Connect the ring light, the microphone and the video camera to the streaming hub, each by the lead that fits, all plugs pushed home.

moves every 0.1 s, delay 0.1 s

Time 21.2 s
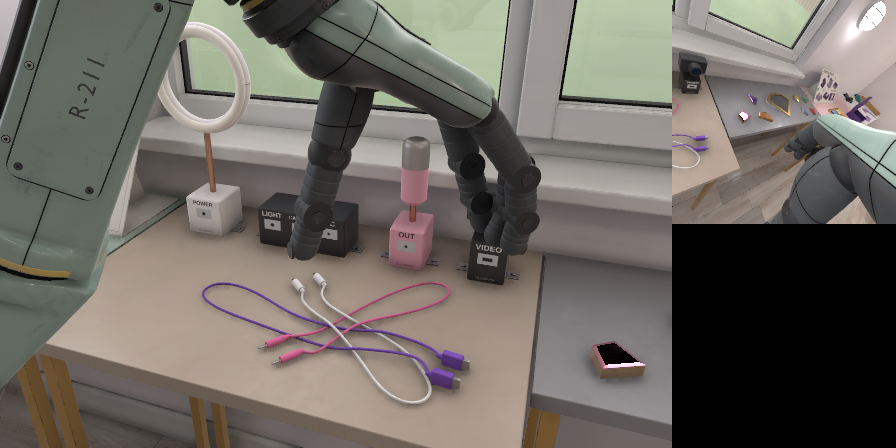C527 R513547337500600500598500520115t519487648i527625649m505626650r484626645e436560318

R500500501 B500500489
R500500502 B505500498
B516500501
B528500501
B539500500
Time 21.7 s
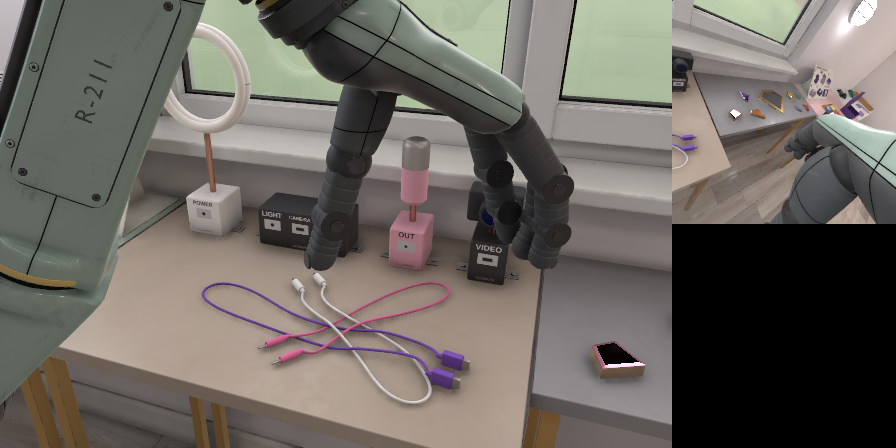C527 R519546336500600500598500518115t519487648i527625649m505626650r484626645e442560318

B547500500
B550500501
B549500501
R498499500 B543500500
B534500500
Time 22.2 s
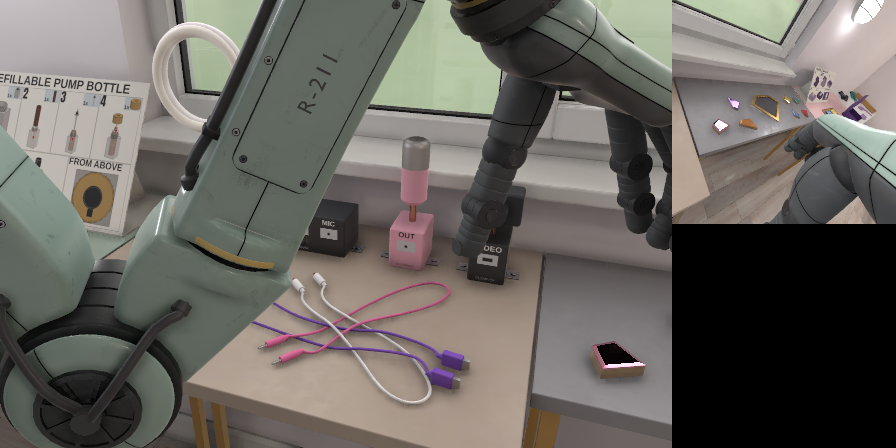C527 R545547341500600500598500518115t519487648i527625649m505626650r484626645e468560323

B522500500
hold
hold
B500500500
Rm500498500
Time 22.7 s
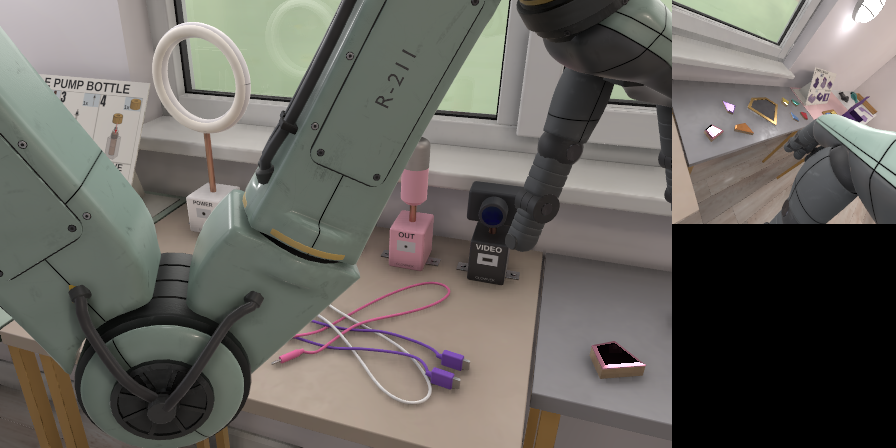C527 R550546342500600500598500518115t519487648i527625649m505626650r484626645e473560324

Ri497500500m500477498r500488501
Ri495500500m501448482r500451492
Ri494500499m502437455r501431465
Ri495500499m502456451r503443438
Rm502482467r501475447
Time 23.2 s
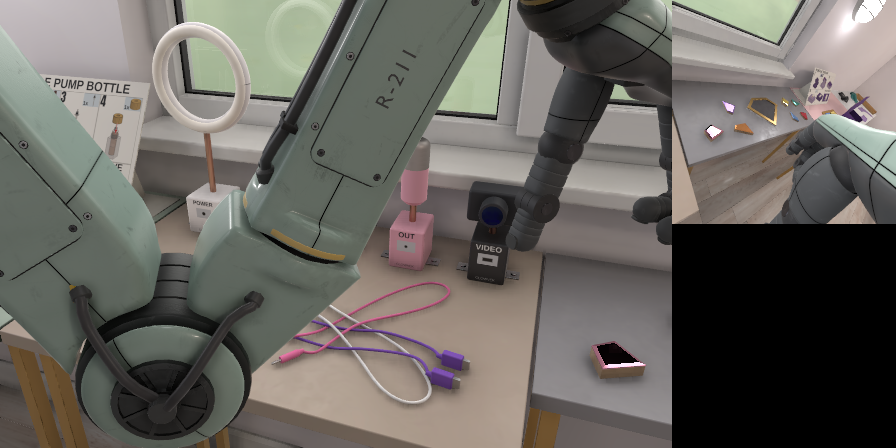C527 R550547342500600500598500518083t519487647i521621650m507556607r485553608e473560324

Rm501496487
Rm500499493r501500492
Ri500501500m500500494
R502503507t500503501i500498500m500500496
R505509519501499500500t500507501i500494500
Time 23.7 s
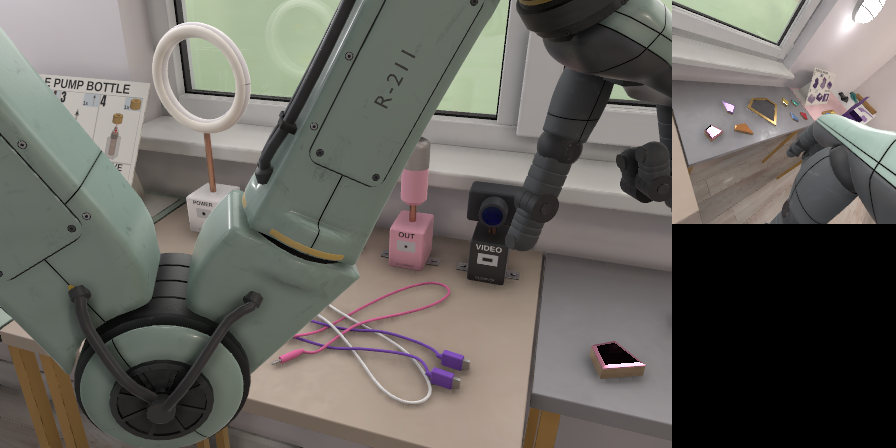C527 R551547343500600500598500518079t520488648i520619650m508552590r487548580e473560324

R510516534502498500500t500510501i500491500
R514521546503498499500t500510500i500491499
R516524553504498499500t500510500i500491500
R516526556505497499500t500510500i500491498
R513527558507496499500t500510499i500490492
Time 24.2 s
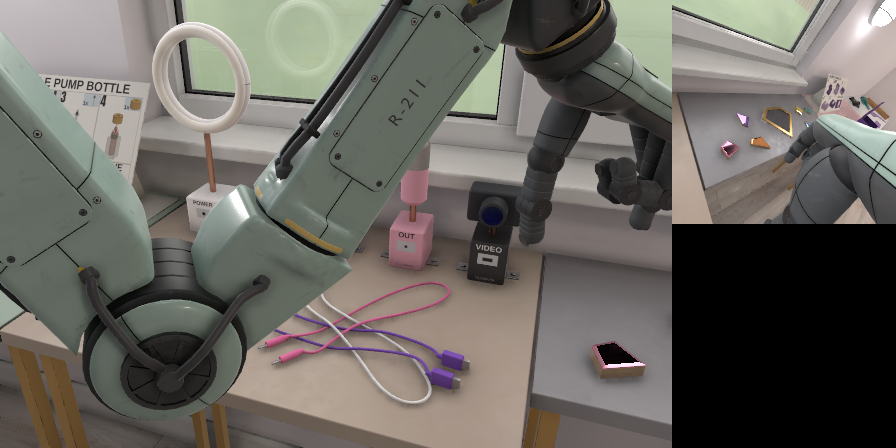C527 R558559368499600505597500523055t520504649i520603650m508552590r487548580e471560332

R508528559507496499500t500510495i501490486
R500530559507496498500t500510488i502491484
R490530557508496498500t502511483i502492489
R481530555509496499500t502508485i502491495
R474530553509496499500t501508492i501490499
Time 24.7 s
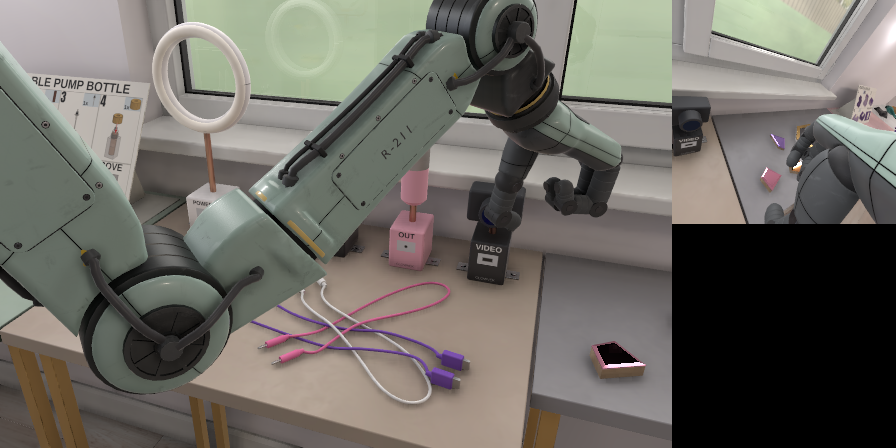C527 R556575400499598518595496530028t522522631i522587630m508552590r487548580e464561338

R470530551508496499500t500509497i501493500
R468531550508496500500t500509499i500495500
R466530548508495500500t500506500i500496500
R463530546508495500500t500501500
R458531540508496500500t500501500
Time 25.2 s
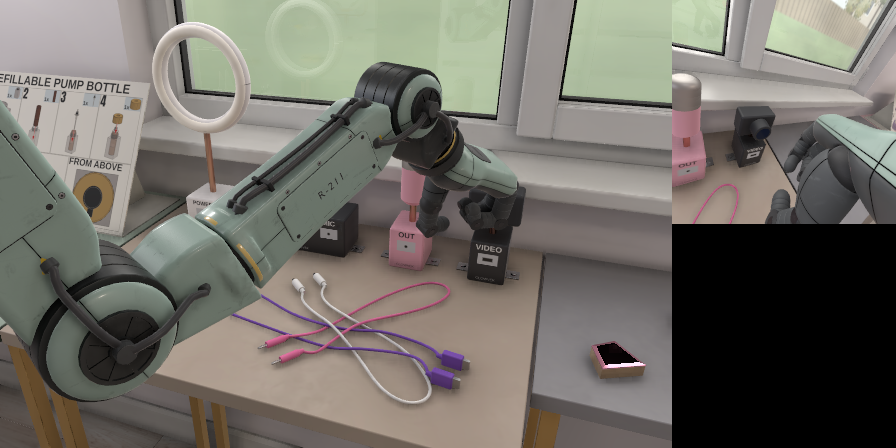C527 R538592428496595531593492537013t522532629i523577631m508552590r487548580e453565339

R452531533508496500500t500502500
R446530525508496501500t500501500
R442529517507496501500t501502499i501497499m500500499r500500499
R441529512506497501500t500501500i500499500m500501500r500501500
R441529510506497501500t500502500i500499500m500501500
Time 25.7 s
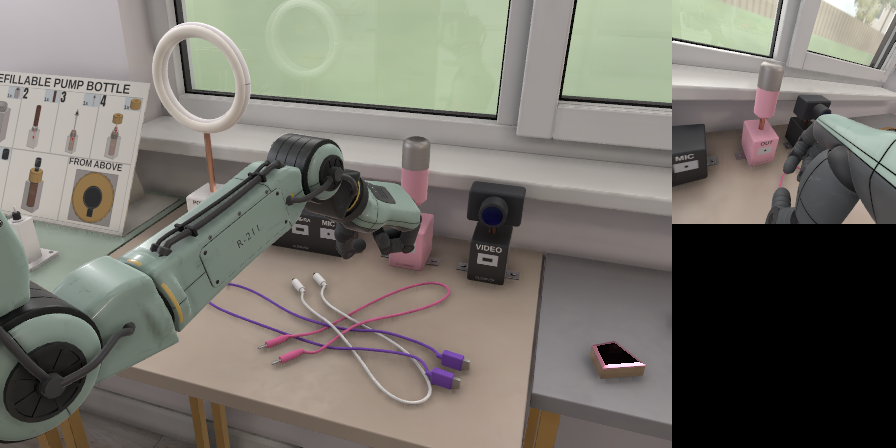C527 R508608441493591541590488542010t522535628i524575630m508552589r487548579e438569331

R448527508505497501500i500502500m500500501r500500501
R460523506504498501500i500501500
R473519505
R485516503501499501500
R493510501
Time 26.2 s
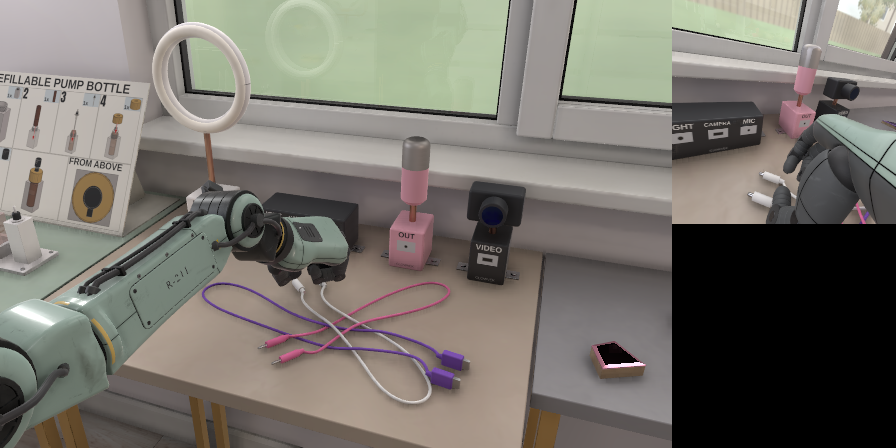C527 R489620445491588546589486543009t522536628i524577630m508552590r487548580e432570324

R498504500
hold
hold
R500501501
R498505506
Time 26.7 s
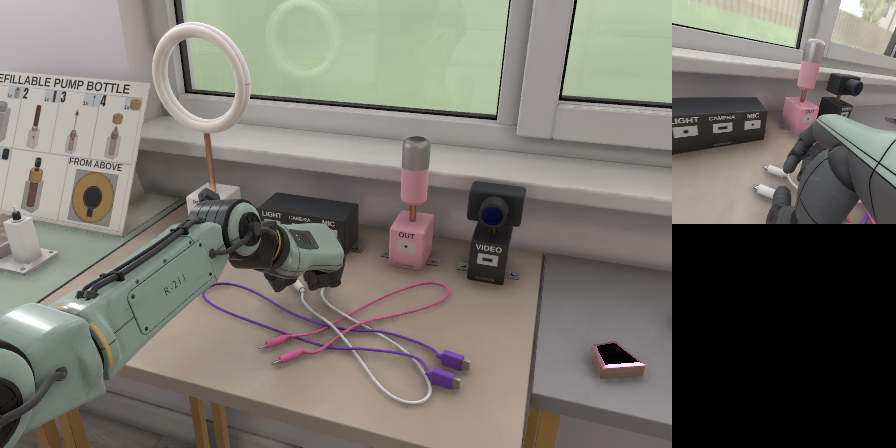C527 R488622445491588546589486544009t522536628i524577630m508552590r487548580e432570324

R496509509
R496511508
R497512505
R499510502
R500507500
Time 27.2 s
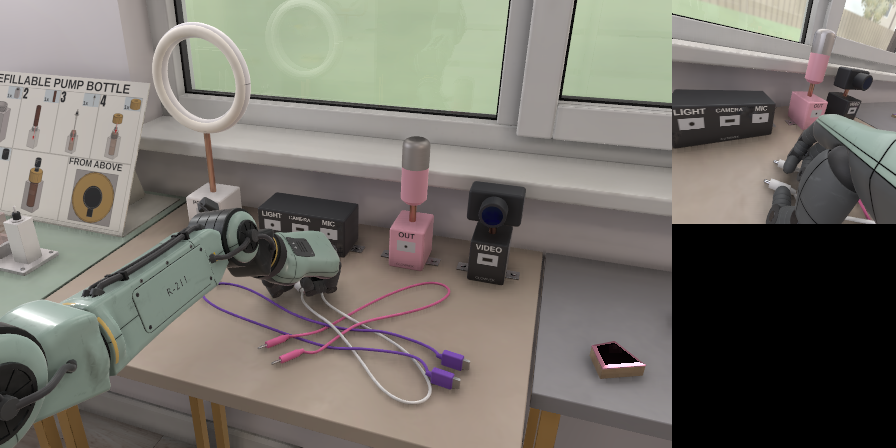C527 R486628448491588546589487544009t522536628i524577630m508552590r487548580e433570327

R500505499
R500504499
hold
hold
Rt500502500i500497500
Rt499504500i500495500
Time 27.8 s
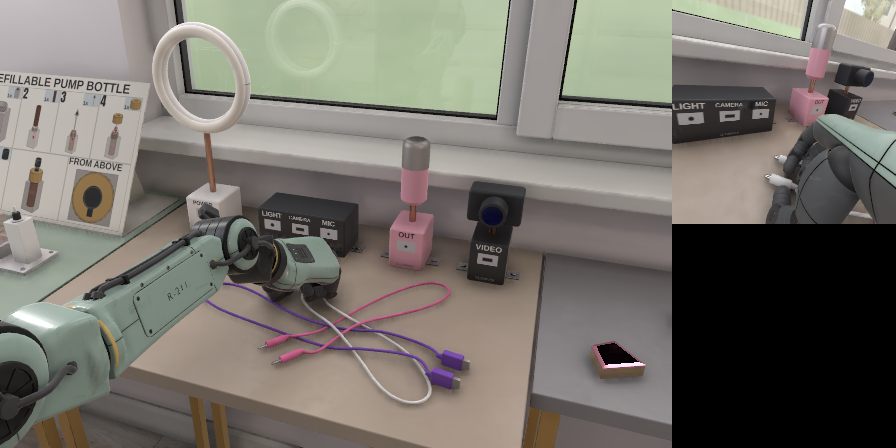C527 R486629448491588546589486544009t523536628i524577630m508552590r487548580e433570327

hold
R500501500i501495500
Ri500495500
Rt500501500i500495500
R500500500t500503500i500495500
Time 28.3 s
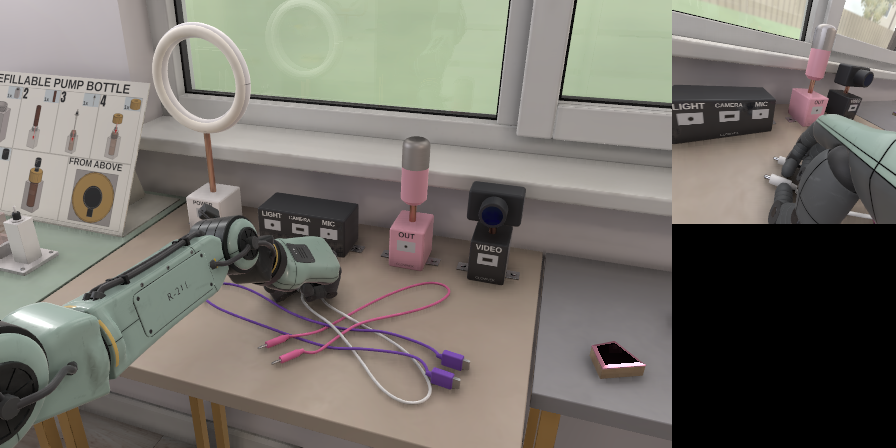C527 R487629448491588546589486544001t522541628i524569630m508552590r487548580e433570327

Rt501504500i501495500
Rt500499500i500499500
Rt501501499i501498498m500500499r500500499
R500501500t501503498i501497497m500499496r500500496
hold
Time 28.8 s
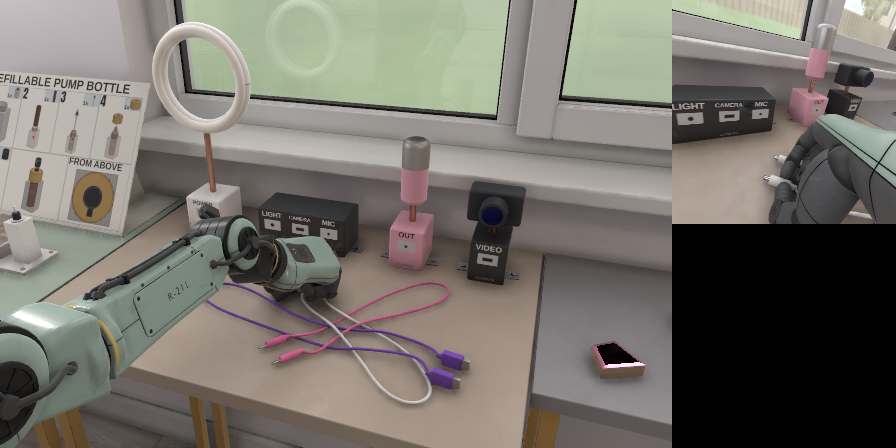C527 R487629448491588546589486544000t522541628i525566631m508552589r487548579e433570327

Rt500504499i500496499m500500496r500500496
Rm500500496r500500497
Rm500500496r500500497
Rm500500496r500500497
Rt500502499i500498498m500501497r500501498
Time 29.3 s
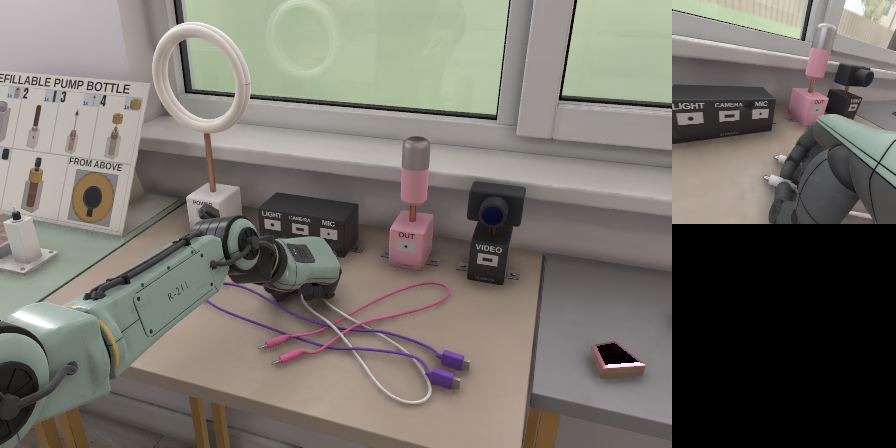C527 R487629448491588546589486544000t522542628i525566631m508552582r487548573e433570327

Rm500501499
Rm500501501
Rr500500501
hold
R500498501t500503499i501496498r500501500
R500493501t500504499i501495498m500500498r500501498
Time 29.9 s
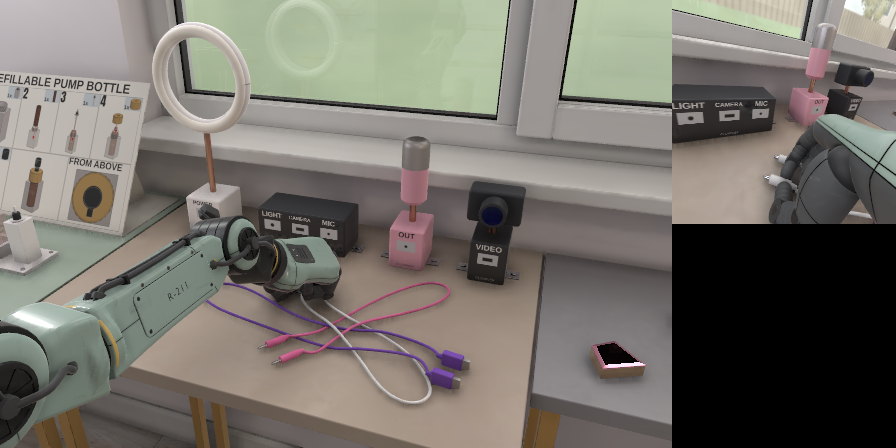C527 R486629448491588546589486544000t522542628i525567631m508553581r487549573e433570327

R496488502m500500497r500501497
R491486505500502501500m500500497
R482486512499505503500r500501498
R471488520497510505500m500500499
R463492526497515508500t501505498i501495497m500501498
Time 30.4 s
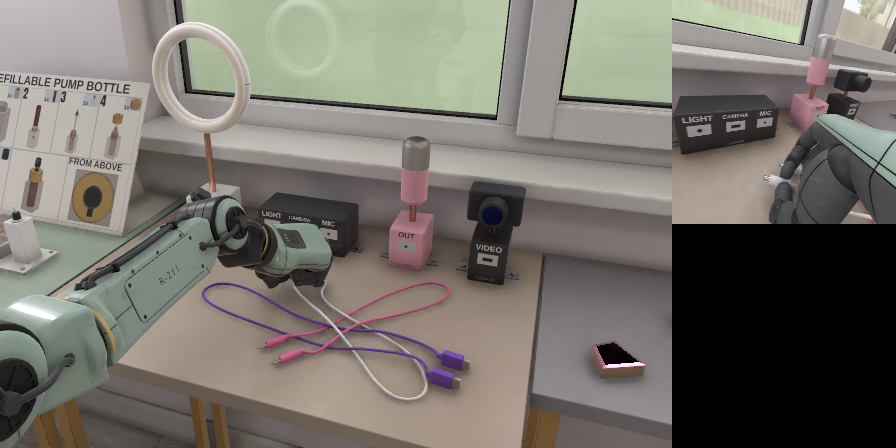C527 R481622452491588546592490539000t522542629i525566631m508553578r487551569e432569331

R459495528497519511500t501506497i501494496r500500499
R457496529497522513500t501507497i501493496
R456496529497523514500t501508496i502492495
R454497530498524515500t501509496i502491495
R452498531500525515500
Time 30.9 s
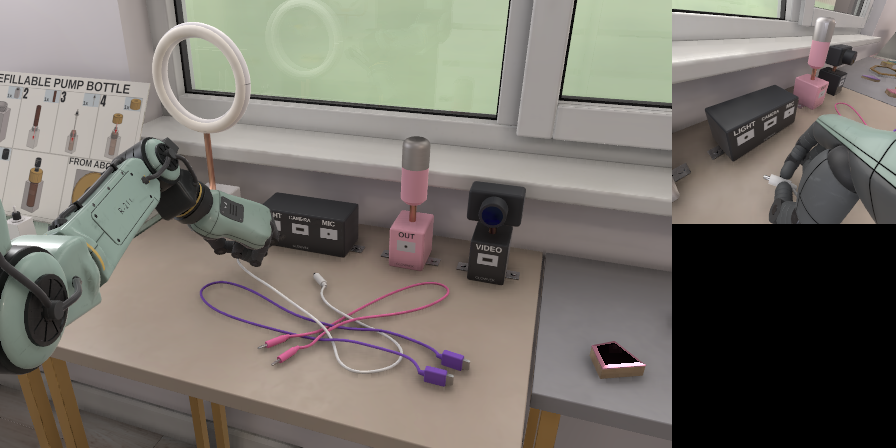C527 R457620467489588546599512500000t522542628i525566631m508554576r487551568e429563354

R454498531501523514500
R460498529501518512500
R469498526501513509500
R480499523501507505500
R490500519501503503500
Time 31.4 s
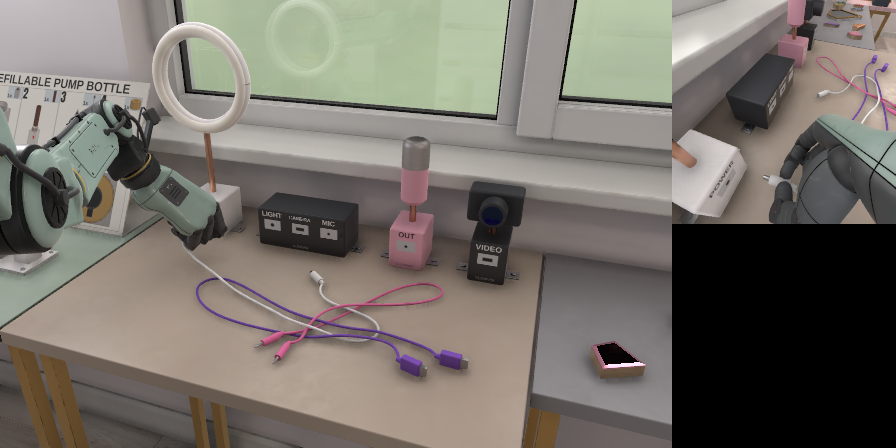C527 R436619483489584552588533466000t522542628i525566631m508554576r487551568e422551377

R497501514
R501501509
R502500505500500500500t501507497i501493496
Rt500504498i500495497m500500499r499501499
Ri500496497m500499500
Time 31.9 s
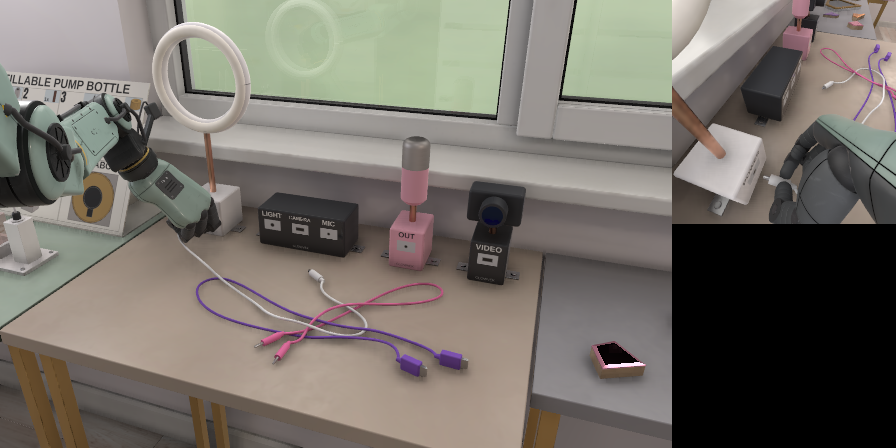C527 R435619489488584553587534465000t522542629i525566631m508554576r487551568e421546382

Rm500500501r500500501
Rm500500501
R502499504499501501500
R503498507498501501500
R503498506t501504498i501495497
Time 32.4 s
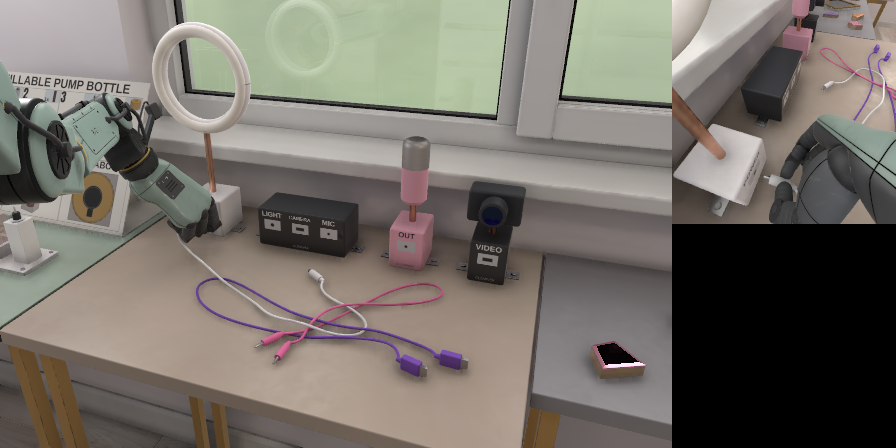C527 R435619490488584552587534464000t522542628i525567631m508554576r486552568e421544385

R502500503i501495498r500500499
R502499503t501504499
R501499503
R501500502
R501500503
